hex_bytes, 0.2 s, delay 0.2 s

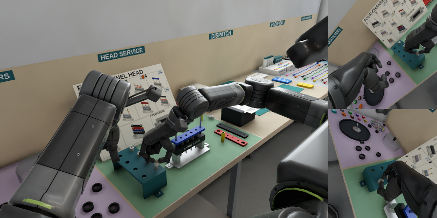R -41 455 581, -2 100 -8, -98 0 18, 3, tips 18 33 107, 18 58 108, 6 43 64, -10 41 57, -21 40 52. L -143 338 466, 0 100 0, 50 0 -86, 12, tips 18 -28 107, 17 -66 108, 7 -43 74, -10 -40 66, -22 -39 59. Base. Camera 1390, -2 43 90, 100 4 0

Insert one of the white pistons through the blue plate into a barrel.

7FC72165F7F680187BFF78008008008008008008008008008008008007FB80C7F679180B7FE800800800E05800800800800800800800800800800800800800800800800800800
